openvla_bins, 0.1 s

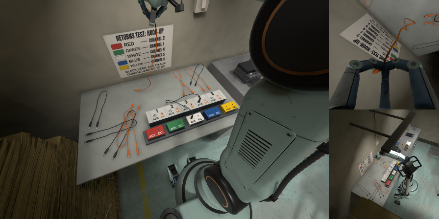R -54 -365 441, -25 4 97, -86 45 -24, 0, tips 0 -7 133, 7 5 131, -4 5 132. Base. Camera 1503, 0 -53 -85

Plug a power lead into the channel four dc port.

137 135 134 118 129 138 37 128 128 128 128 128 128 128 128 128 128 128 128
